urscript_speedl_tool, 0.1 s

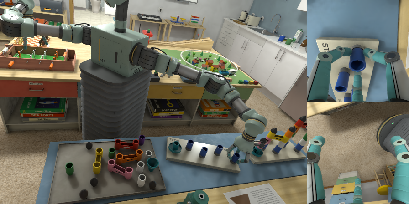R -709 528 1275, 0 100 0, 86 0 -51, 142, tips 0 -82 147, 71 41 147, -71 41 147. L 559 725 679, 0 100 0, 46 0 -89, 28, tips 0 22 145, 20 -12 146, -18 -11 145. Base. Camera 777, 10 55 83, 98 -17 0

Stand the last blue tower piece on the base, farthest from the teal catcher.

speedl(in_tool([0.001, 0.004, -0.003, 0.00, 0.00, 0.00]), a=5) # right
rq_move(0) # right
set_thumb([0.000, 0.000, 0.000]) # right
set_index([0.000, 0.000, 0.000]) # right
set_middle([0.000, 0.000, 0.000]) # right
speedl(in_tool([0.001, 0.005, -0.001, 0.00, 0.00, 0.00]), a=5) # left
rq_move(197) # left
set_thumb([0.000, 0.021, 0.002]) # left
set_index([0.021, -0.006, 0.003]) # left
set_middle([-0.017, -0.006, 0.003]) # left
set_base([0.000, 0.000, 0.00])
